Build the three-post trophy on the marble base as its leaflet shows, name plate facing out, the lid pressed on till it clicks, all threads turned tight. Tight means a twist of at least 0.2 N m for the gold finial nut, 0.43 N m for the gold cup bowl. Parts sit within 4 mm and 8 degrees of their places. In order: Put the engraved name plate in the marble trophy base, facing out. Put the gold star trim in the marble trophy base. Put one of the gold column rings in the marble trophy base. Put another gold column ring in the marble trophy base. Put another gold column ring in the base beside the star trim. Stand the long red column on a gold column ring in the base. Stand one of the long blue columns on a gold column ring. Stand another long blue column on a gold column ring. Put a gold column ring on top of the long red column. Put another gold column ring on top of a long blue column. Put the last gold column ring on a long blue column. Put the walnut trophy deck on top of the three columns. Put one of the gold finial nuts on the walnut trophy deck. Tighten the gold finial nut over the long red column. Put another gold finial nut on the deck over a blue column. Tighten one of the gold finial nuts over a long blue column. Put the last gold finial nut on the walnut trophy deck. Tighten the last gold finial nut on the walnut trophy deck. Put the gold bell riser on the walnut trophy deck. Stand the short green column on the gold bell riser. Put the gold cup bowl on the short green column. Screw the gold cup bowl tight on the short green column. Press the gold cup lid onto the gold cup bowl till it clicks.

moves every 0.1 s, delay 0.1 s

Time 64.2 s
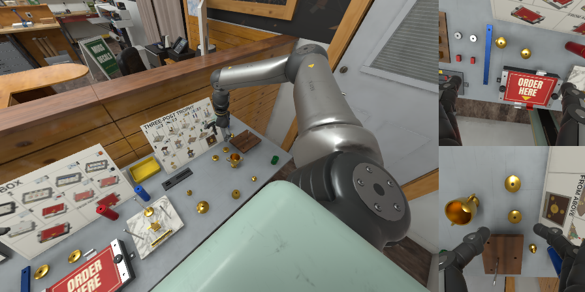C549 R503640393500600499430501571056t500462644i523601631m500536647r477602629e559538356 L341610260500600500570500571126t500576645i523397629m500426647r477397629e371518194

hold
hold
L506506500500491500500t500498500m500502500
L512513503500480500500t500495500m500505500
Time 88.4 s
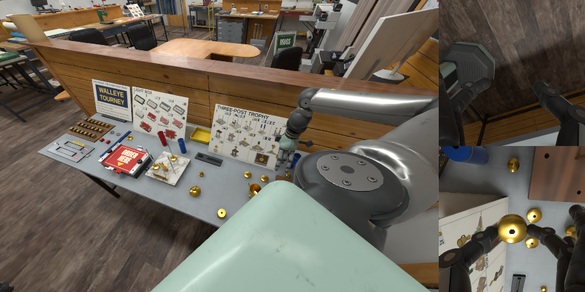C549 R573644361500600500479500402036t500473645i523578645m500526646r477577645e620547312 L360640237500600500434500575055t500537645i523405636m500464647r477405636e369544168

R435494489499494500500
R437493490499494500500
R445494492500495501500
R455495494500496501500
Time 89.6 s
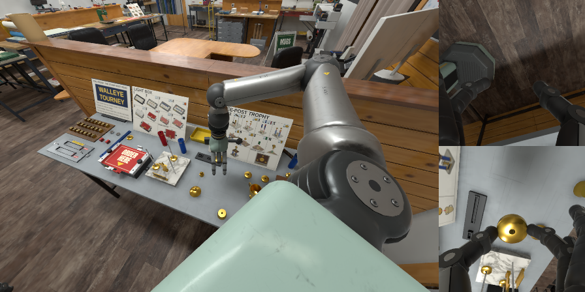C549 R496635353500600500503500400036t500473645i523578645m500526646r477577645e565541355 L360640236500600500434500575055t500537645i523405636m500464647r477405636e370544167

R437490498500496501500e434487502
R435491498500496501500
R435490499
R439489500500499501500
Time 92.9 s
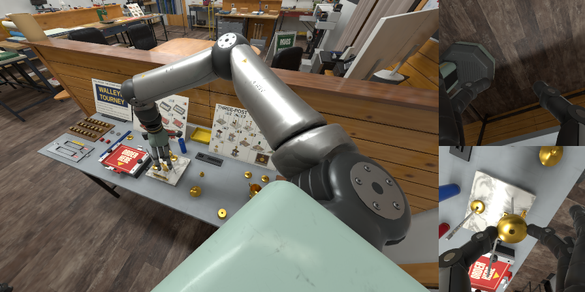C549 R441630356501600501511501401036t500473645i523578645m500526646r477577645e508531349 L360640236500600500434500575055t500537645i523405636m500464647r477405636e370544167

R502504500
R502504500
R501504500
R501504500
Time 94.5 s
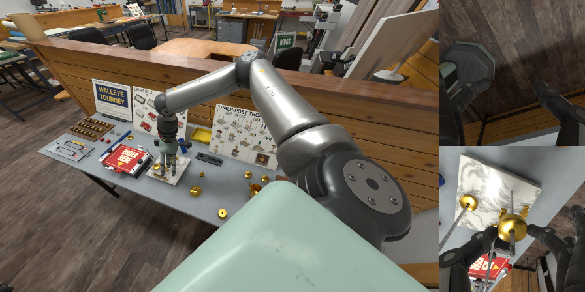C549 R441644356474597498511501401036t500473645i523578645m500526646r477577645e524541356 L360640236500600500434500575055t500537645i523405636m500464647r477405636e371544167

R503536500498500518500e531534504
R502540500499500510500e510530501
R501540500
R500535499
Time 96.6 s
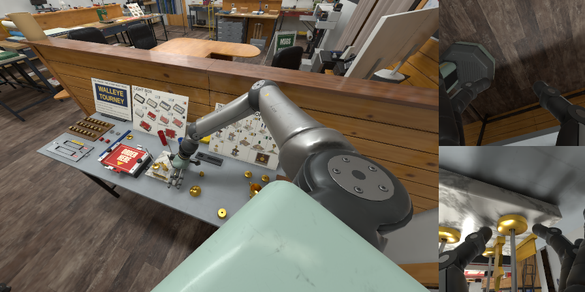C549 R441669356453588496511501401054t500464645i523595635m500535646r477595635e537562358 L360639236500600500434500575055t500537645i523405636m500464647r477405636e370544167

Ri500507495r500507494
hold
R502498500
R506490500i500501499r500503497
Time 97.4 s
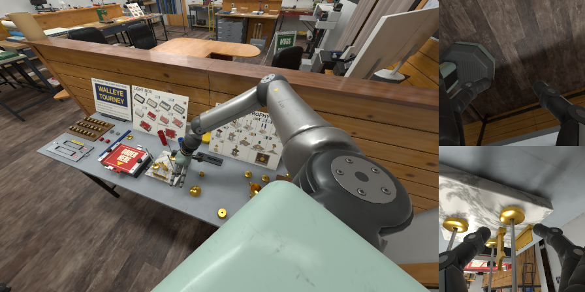C549 R446660357453588496510501401055t500463645i523602629m500536646r477600631e543558359 L360639236500600500434500575055t500537645i523405636m500464647r477405636e370544167

R510480501
R506490501
R502497500
hold
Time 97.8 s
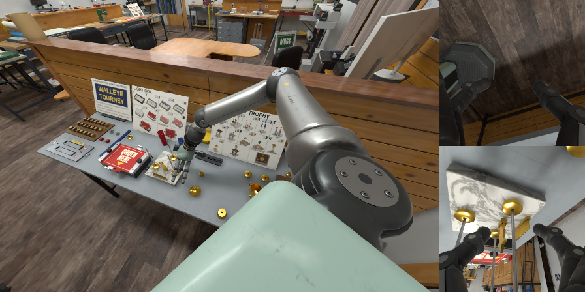C549 R450653357453588496511501401055t500463645i523602629m500536646r477600631e549553359 L360639236500600500434500575055t500537645i523405636m500464647r477405636e370544167

hold
hold
Rt500494502i500496503m500506501r500499500
Rt500482504i500487510m500515503r500490507
Rt500473503i500478514m500528502r500485510
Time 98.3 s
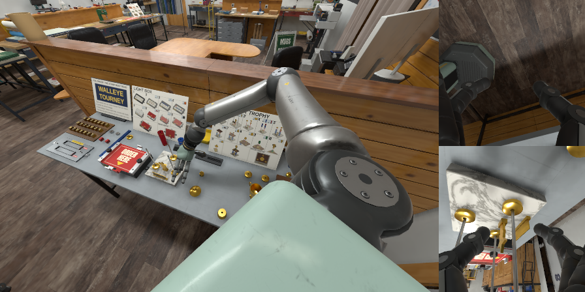C549 R449653357453588496511501401061t500460646i523600631m500538647r477598633e549553359 L360639236500600500434500575055t500537645i523405636m500464647r477405636e370544167

Rt500470499i500476514m500528500r500482510
Rm500520498r500489506
Rm500514497
Rt500492498
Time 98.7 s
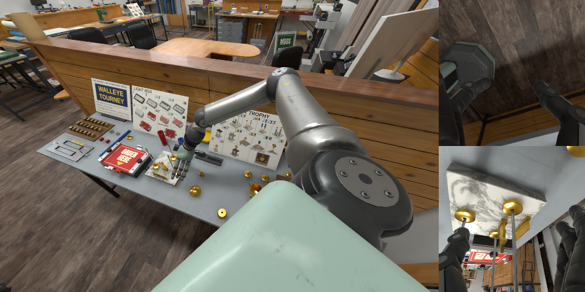C549 R450653357453588496511501401119t500431647i523576645m500568648r477575648e549553359 L360639236500600500434500575055t500537645i523405636m500464647r477405636e370544167

hold
Rt500496499r500504497
R502497500t500501499i500497500m500498500r500499498
R502487501t500506500i500494500m500494500r500496498
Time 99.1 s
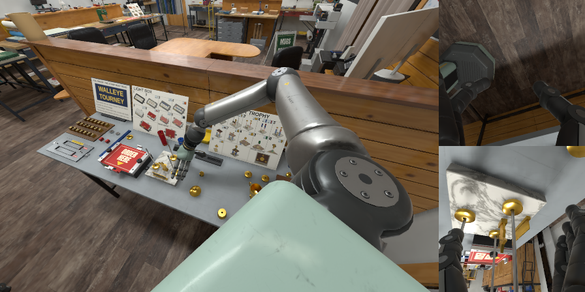C549 R450653357453588496511501401126t500425645i523575646m500574646r477573649e549553359 L360639236500600500434500575055t500537645i523405636m500464647r477405636e370544167

R502474503t500509500i500491500m500491500r500492498e502484499
R502462510t500510500i500490500m500490500r500492498
R504457518500500498500t500510500i500490500m500490500r500492499
R505456530500501493500t500508500i500490500m500490500r500491499
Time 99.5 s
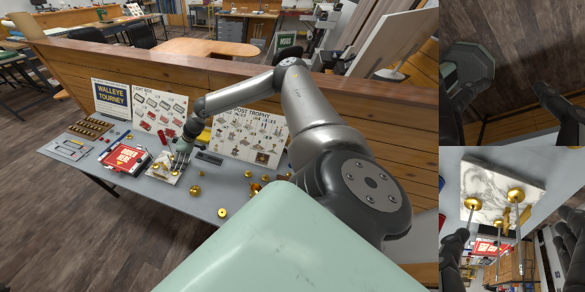C549 R450638362454589496511501401108t500437645i523562647m500562647r477562647e552544358 L360638236500600500434500575055t500537645i523405636m500464647r477405636e370544167

R506461538501501487500t500506500i500489500m500489500r500491500
R504468535501501482500t500505500i500489500m500489500r500490500
R502479524501502480500t500506499i500488500m500489500r500489500
R499498510502502480500t500507499i500488500m500489500r500489500
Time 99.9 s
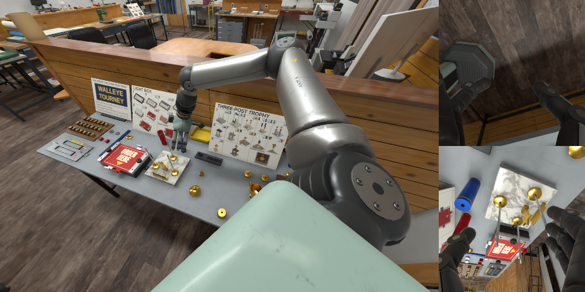C549 R453625375472596497509500400091t500442646i523551647m500550647r477552647e543535357 L360638236500600500434500575055t500537645i523405636m500464647r477405636e370544167

R499518500502502481500t500508499i500489500m500489500r500489500
R499526496501501485500t500508500i500495500m500495500r500495500
R500524497501501489500t500509500i500496500m500496500r500495500
R501514499t500510500m500498500r500496500
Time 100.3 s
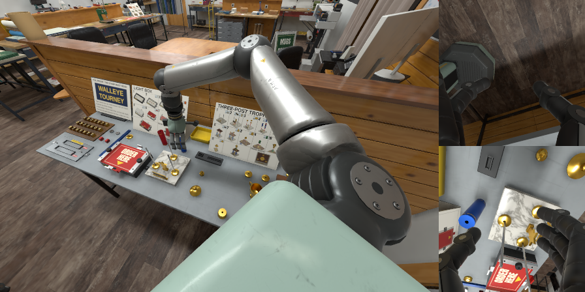C549 R453633376499600499506499400071t500451645i523540647m500540647r477541647e519534354 L360638236500600500434500575055t500537645i523405636m500464647r477405636e371544167

R502505499501500498500t500499500r500499500
R503500500t500503500i500496500m500496500r500496500
Ri500499500m500499500r500499500
Rt500504500
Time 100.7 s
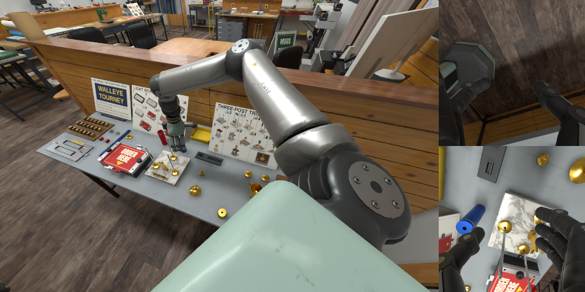C549 R453635376500600500506500400065t500455645i523537647m500538647r477538647e517535353 L360638236500600500434500575055t500537645i523405636m500464647r477405636e371544167

Rt500505500i500501500
R501497499t500503500i500499500m500499500r500498500e496495499 L501497500e499495504
R501490499t500507499i500497499m500497499r500496499e496489499 L501490500e499488504
R501482499t500502500i500501500m500501500r500500499e497483499 L502482500e499482503
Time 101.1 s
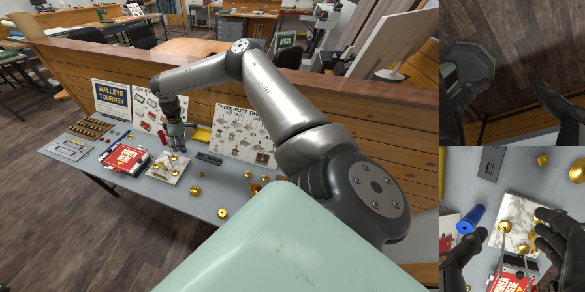C549 R453635376500600500506500400061t500459645i523537647m500537647r477537647e517535353 L360639236500600500434500575055t500537645i523405636m500464647r477405636e371545167

R502477500m500501500r500501500e498481499 L502477499e499479502
R502476500t500499500e498480499 L502475499e499479502
R502478500e497481499 L502477500e499479503
R502485499e497485500 L502485500e498481504
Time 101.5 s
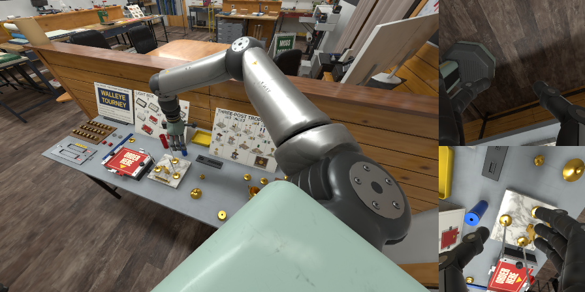C549 R453634376500600500506500400059t500461645i523538647m500537647r477538647e517535353 L360637236500600500434500575055t500537645i523405636m500464647r477405636e371545167

Re496493500 L501493500e498489505
hold
hold
hold
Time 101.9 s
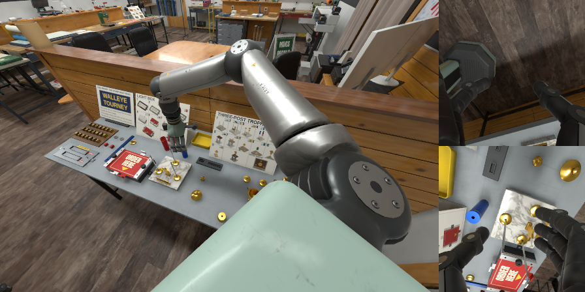C549 R453636376500600500506500400059t500461645i523538647m500537647r477538647e517535353 L360639236500600500434500575055t500537645i523405636m500464647r477405636e371544167

hold
B501501500
B505504497
B513510492
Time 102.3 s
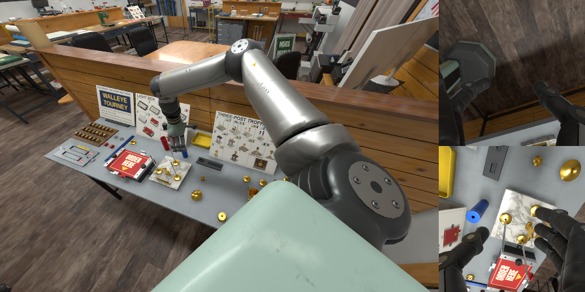C549 R452635376500600500506500400059t500461645i523538647m500537647r477538647e516535354 L360639236500600500434500575055t500537645i523405636m500464647r477405636e370544167

B522517486
B531523481
B538528477
B543532474
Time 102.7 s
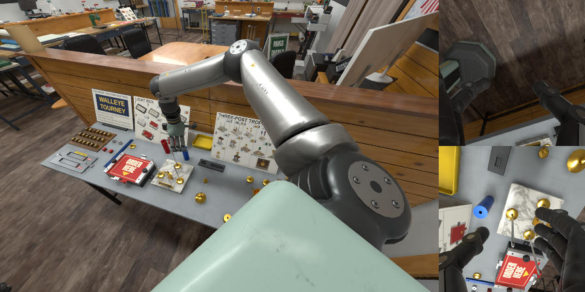C549 R452636377500600500506500400059t500461645i523538647m500537647r477538647e515535354 L359639237500600500434500575055t500537645i523405636m500464647r477405636e369544168

B548535471
B549535470
B551537468
B549536469
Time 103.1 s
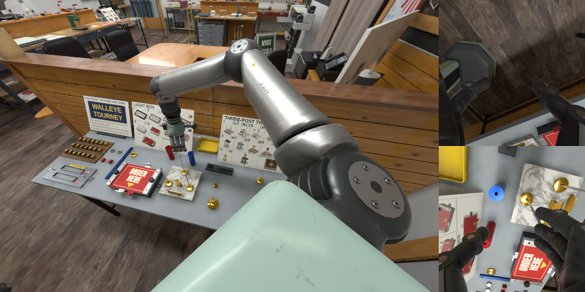C549 R453636376501600500506500400059t500461645i523538647m500537647r477538647e517535353 L360639236500600500434500575055t500537645i523405636m500464647r477405636e371544167

B547534471
B543531474
B537527477
B531523480
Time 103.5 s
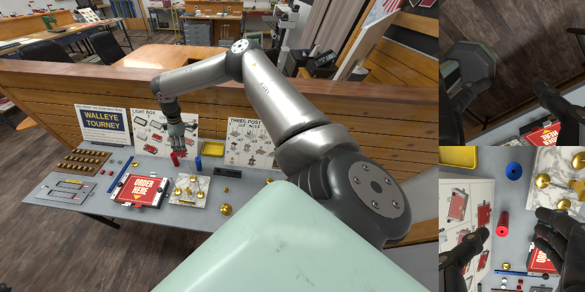C549 R453636376501600500506500400059t500461645i523538647m500537647r477538647e520535352 L361639236500600500434500575055t500537645i523405636m500464647r477405636e375544165

B523518485
B515511491
B506505497
hold
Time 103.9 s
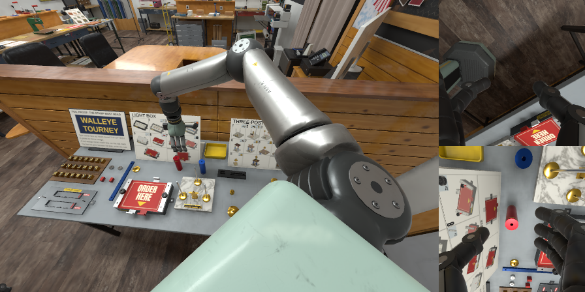C549 R454636376501600500506500400059t500461645i523538647m500537647r477538647e520534353 L361639236500600500434500575055t500537645i523405636m500464647r477405636e372544166

hold
hold
hold
hold
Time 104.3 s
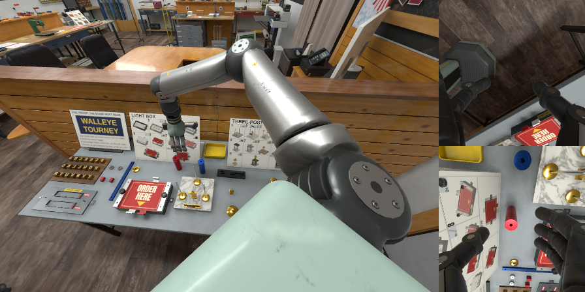C549 R453636376500600500506500400059t500461645i523538647m500537647r477538647e516535354 L360639236500600500434500575055t500537645i523405636m500464647r477405636e370544167

hold
hold
hold
hold
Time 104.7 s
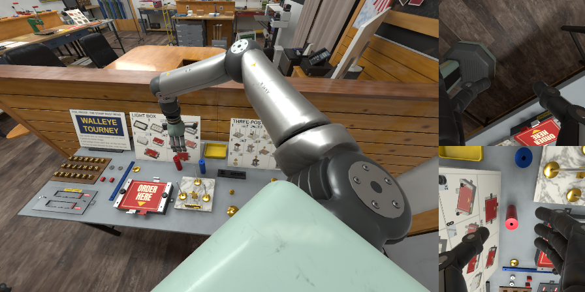C549 R453636376501600500506500400059t500461645i523538647m500537647r477538647e518535353 L360639236500600500434500575055t500537645i523405636m500464647r477405636e371544167

R497512498
R489527498
R480541499
R474546501500501501500
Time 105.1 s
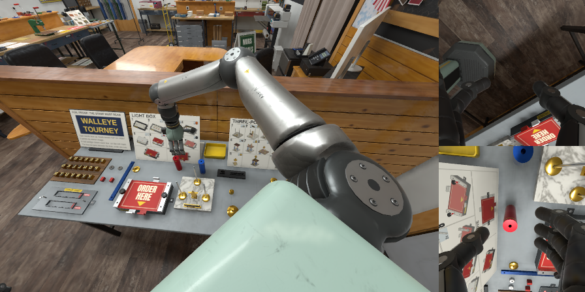C549 R447646376501600500506500400059t500461645i523538647m500537647r477538647e510542352 L360639236500600500434500575055t500537645i523405636m500464647r477405636e370544167

R477539502
R482525503
R490510501
hold
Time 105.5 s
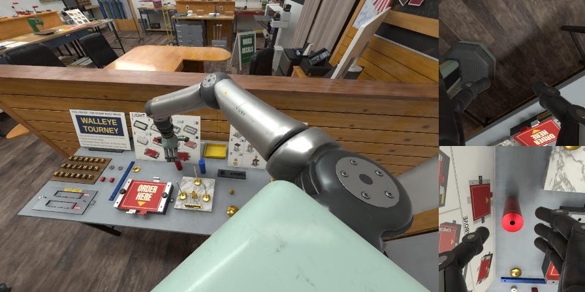C549 R440659377500600500505500400059t500461645i523538647m500537647r477538647e501552347 L361639236500600500434500575055t500537645i523405636m500464647r477405636e371544167

R503499500
hold
hold
hold
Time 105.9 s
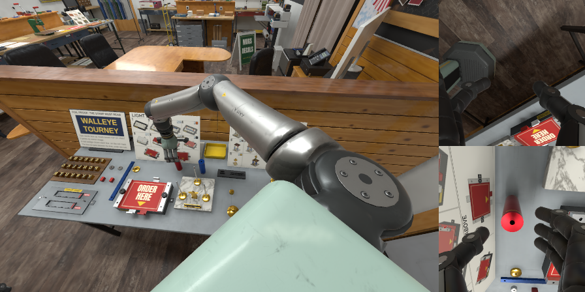C549 R439659377500600500505500400059t500461645i523538647m500537647r477538647e499553347 L360639236500600500434500575055t500537645i523405636m500464647r477405636e371544167

R501509499t500503500i500497500m500497500r500496500
R501519498t500505500i500495500m500495500r500495500
R501523498r500495500
R501519499t500505500i500495500m500495500r500495500
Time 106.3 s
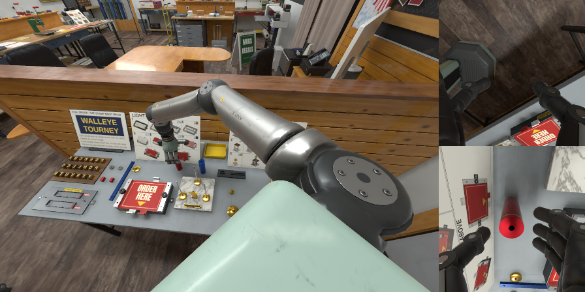C549 R439666377500600500505500400053t500464645i523534647m500534647r477534647e497558346 L360639236500600500434500575055t500537645i523405636m500464647r477405636e371544167

R502512499t500505500i500495500m500495500r500495500
Rt500505500i500495500m500495500r500495500
Rt500505500i500495500m500495500r500495500
Rt500505500i500495500m500495500r500495500
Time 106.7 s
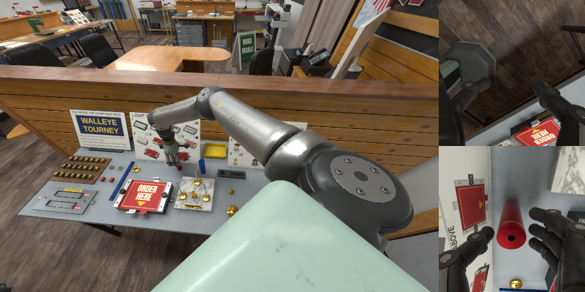C549 R439669377500600500505500400042t500469645i523529647m500529647r477528647e497560345 L360639236500600500434500575055t500537645i523405636m500464647r477405636e371544167

Rt500505500i500495500m500495500r500494500
Rt500505500i500495500m500495500r500495500
Rt500505500i500495500m500495500r500495500
Rt500505500i500495500m500495500r500495500
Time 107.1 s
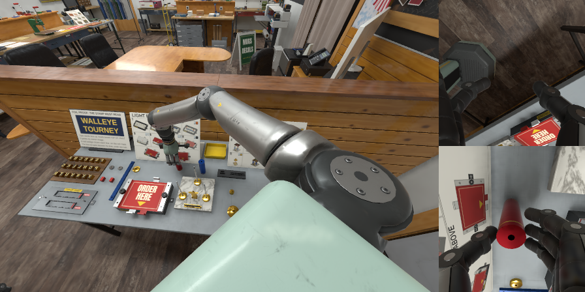C549 R439669377500600500505500400033t500473645i523524647m500524647r477523647e497560345 L360639236500600500434500575055t500537645i523405636m500464647r477405636e371544167

Rt500500499i500495500m500499500r500495500
Rt500499500i500495500r500495500
Ri500495500r500494500
Ri500495500m500500499r500494500
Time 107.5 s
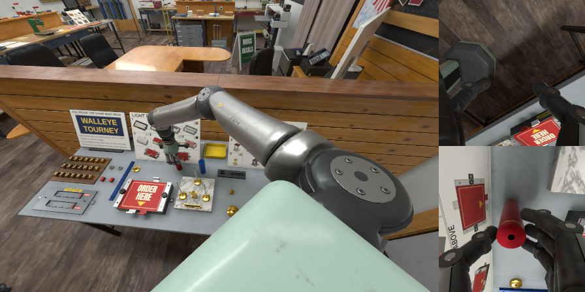C549 R439669377500600500505500400033t500473645i523518647m500524647r477517647e497560345 L360639236500600500434500575055t500537645i523405636m500464647r477405636e371544167

Ri500495500r500494500
Ri500495500r500494500
Ri500495500r500494500
Ri500495500r500494500
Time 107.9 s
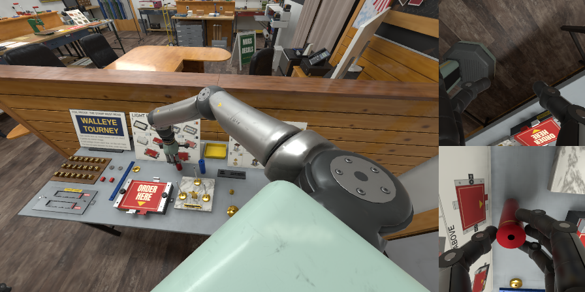C549 R439669377500600500505500400034t500473645i523513647m500524646r477510647e497560345 L360639236500600500434500575055t500537645i523405636m500464647r477405636e371544167

Ri500499500r500494500
Rt500505499i500498499m500499500r500499499
Rt500507498i500498498m500497499r500499498
hold
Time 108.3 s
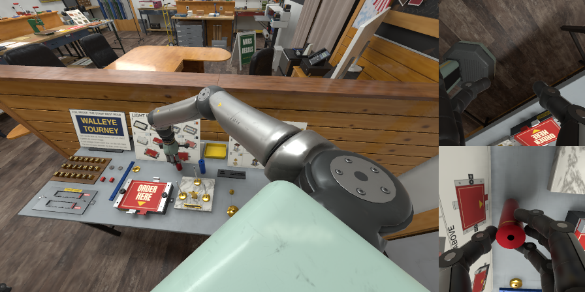C549 R439669377500600500505500400032t500474645i523512647m500524646r477506646e497560345 L360639236500600500434500575055t500537645i523405636m500464647r477405636e371544167

Rt500507498i500496498m500496499r500499499
Rt500508498i500495498m500495499
Rt500509498i500494499m500494499r500498500
Rt500508498
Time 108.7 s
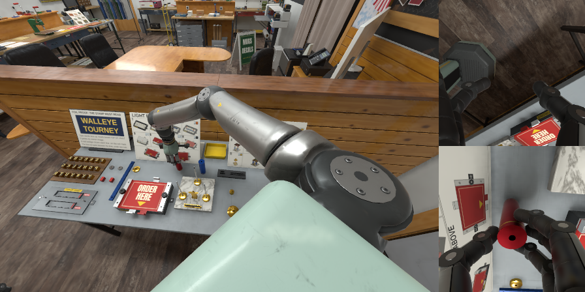C549 R439669377500600500505500400030t500476644i523511646m500524646r477505645e497560345 L360639236500600500434500575055t500537645i523405636m500464647r477405636e371544167

hold
Ri500495498m500493498
R502492500
R502478499
R503461497
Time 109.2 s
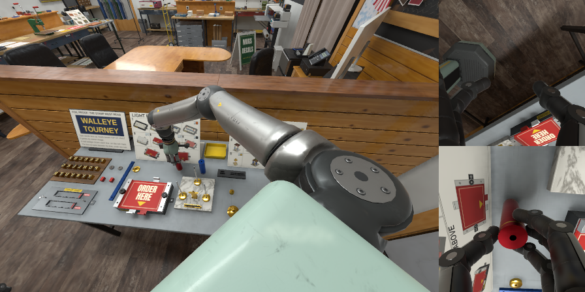C549 R439668377500600500505500400030t500476644i523510647m500524646r477504645e497559345 L360639236500600500434500575055t500537645i523405636m500464647r477405636e371544167

R506447493
R511440486t500508497m500492498r500499499
R517441479t500510497i500495498m500491498r500498499
R524446473t500511497i500494498
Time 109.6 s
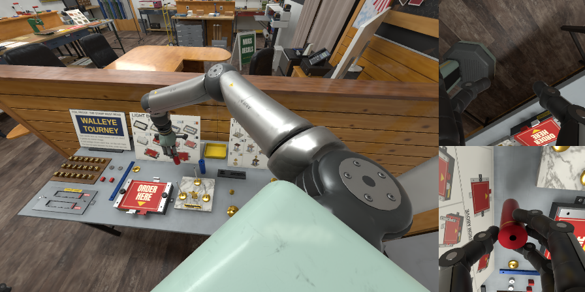C549 R441647373499600501505501400030t500476644i523510646m500524646r477503645e505545350 L360639236500600500434500575055t500537645i523405636m500464647r477405636e371544167

R531452468r500498499
R536459466i500493497m500490497e536469504
R540463465499501499500m500489497e537468501
R538470469e532470497
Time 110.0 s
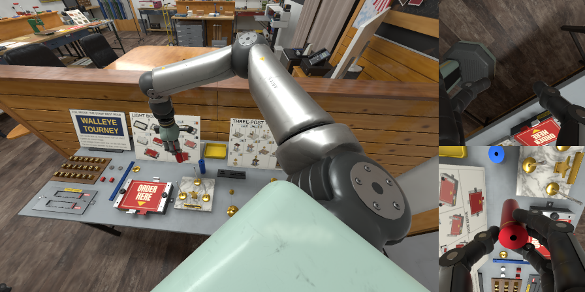C549 R452626360499600501505501400030t500477644i523510647m500524647r477502644e522530353 L360639236500600500434500575055t500537645i523405636m500464647r477405636e371544167

R531479476e524478496
R519489486
R508496495
R503499499
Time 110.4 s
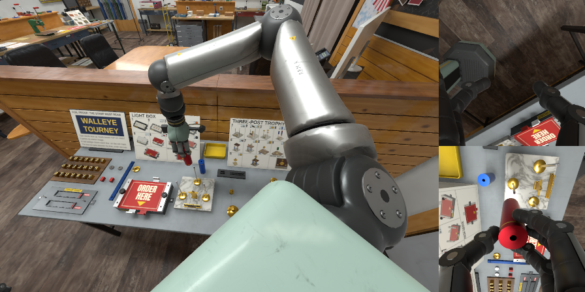C549 R464616350499600501505501400030t500477644i523510646m500524647r477502644e534520353 L360639236500600500434500575055t500537645i523405636m500464647r477405636e370544167

hold
hold
R510503498498500500500
R516508498497500500500
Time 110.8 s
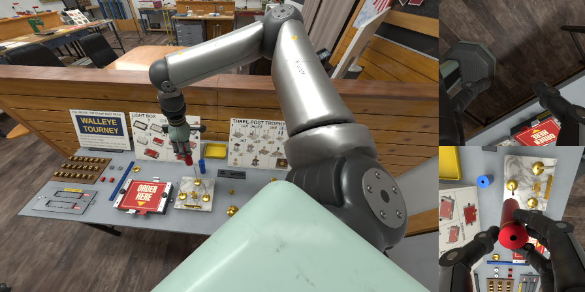C549 R465616349500600500505500400030t500477644i523510646m500524647r477502644e535520352 L360639236500600500434500575055t500537645i523405636m500464647r477405636e371544167

R514511499
R509511500499500501500
R504506500
hold
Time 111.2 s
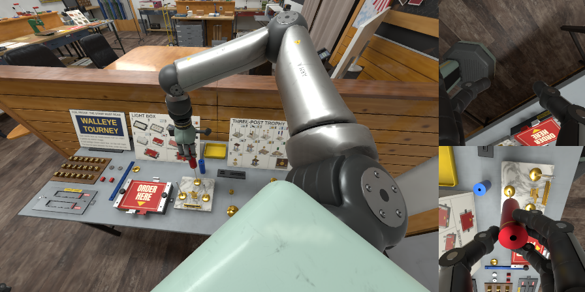C549 R470621349499600497504497400030t500477645i523510646m500524647r477502644e539524354 L360639236500600500434500575055t500537645i523405636m500464647r477405636e370544167

hold
R501499499
hold
R502500500
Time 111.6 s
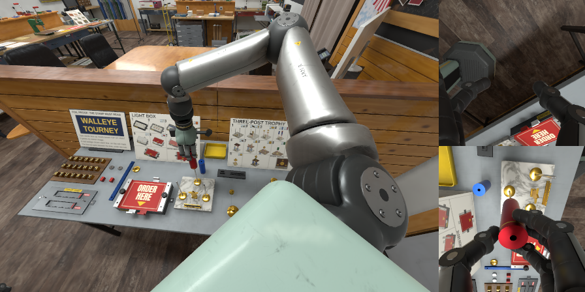C549 R470621349499600497505497400030t500477644i523510646m500524647r477502644e539524354 L360639236500600500434500575055t500537645i523405636m500464647r477405636e371544167

R502501500500499500500
R502503499
R501504499
R501504499
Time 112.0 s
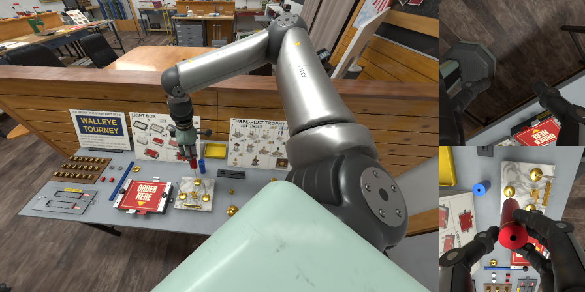C549 R470622349499600497505497400030t500477644i523510646m500524647r477502644e539524354 L360639236500600500434500575055t500537645i523405636m500464647r477405636e370544167

R502504500
R502504500
R502504500
R502504500
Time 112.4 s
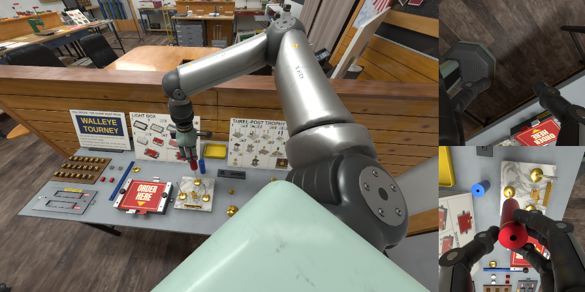C549 R470624349499600497505497400030t500477644i523510646m500524647r477502644e539525355 L360639236500600500434500575055t500537645i523405636m500464647r477405636e370544167

R502504499
R501504499
R501504500
hold
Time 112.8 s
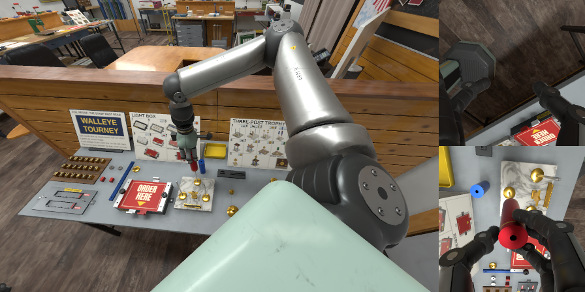C549 R470626349499600497505497400030t500477644i523510646m500524647r477502644e538527355 L360639236500600500434500575055t500537645i523405636m500464647r477405636e370544167

Ri500494498m500488496r500500501
hold
hold
R502510499
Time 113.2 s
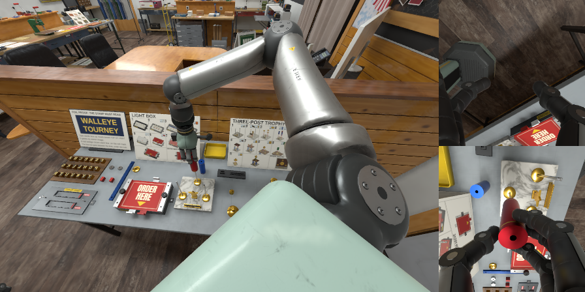C549 R470627349499600497505497400029t500477645i523510646m500524646r477502645e538527355 L360639236500600500434500575055t500537645i523405636m500464647r477405636e370544167

R502522499
R502530500e490514503
R501532500
R501533499
